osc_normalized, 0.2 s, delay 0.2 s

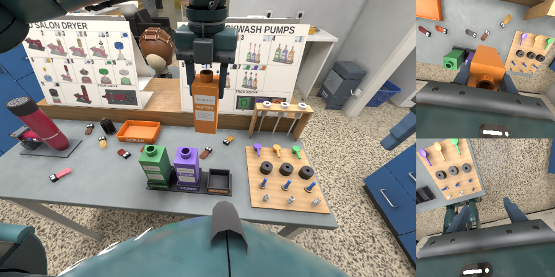R 331 -349 254, -1 -1 -100, -5 -100 1, 77. L 442 40 278, 1 0 -100, -7 -100 0, 55. Base. Head 5 46. Camera 110 7 466, 69 6 -72, 9 -100 0

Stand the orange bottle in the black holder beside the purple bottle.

[0.000, 0.000, 0.000, 0.000, 0.000, 0.000, -0.39, -0.140, -0.078, -0.206, 0.006, 0.007, 0.035, 0.17, 0.000, 0.000, 0.000, 0.000, 0.000]
